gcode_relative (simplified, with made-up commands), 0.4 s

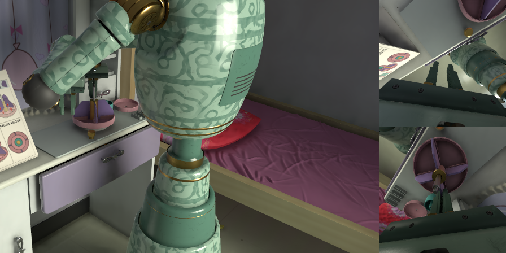R 480 -38 120, 0 -1 -100, 58 82 -1, 3. L 361 187 158, -1 0 -100, -72 -69 1, 22. Base. Camera -647 1036 752, 48 -77 -43, -82 -57 11

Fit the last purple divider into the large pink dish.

T1 G91 G1 X2.6 Y6.1 Z-4.1 A0.0 B0.1 C9.4 S0.0
